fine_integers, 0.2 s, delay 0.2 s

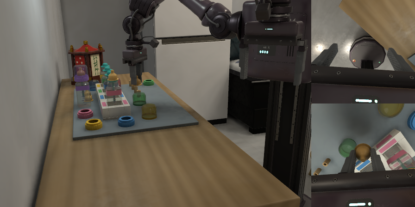R 359 -447 125, 0 0 -100, 97 25 0, 31. L 501 103 230, 0 0 -100, 0 -100 0, 110. Base. Camera 1180 332 384, -73 -61 -30, -63 77 -3
35902,-44740,12523,19264,24811,49,3098,50131,10340,22985,-31392,11,27,11000,0,0,0

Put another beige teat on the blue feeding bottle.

38198,-50038,18561,19242,24813,62,2534,50124,10381,22982,-31404,9,33,11000,4,-4,0
